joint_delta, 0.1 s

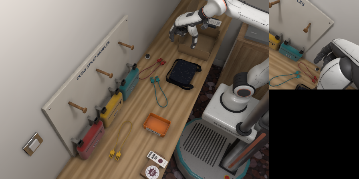R joints -19 -25 100 -34 85 -9, 440 116 526, -5 -1 -100, 100 6 -5, 64, tips 22 7 177, 22 122 178, 9 62 106, -14 57 94, -30 55 85. Torso joints 541. Camera 114 1022 1368, 34 -48 -81, -82 -57 0

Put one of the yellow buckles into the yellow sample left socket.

R432523538500439585484t500512500i500488500m500500499r500500500l500500500
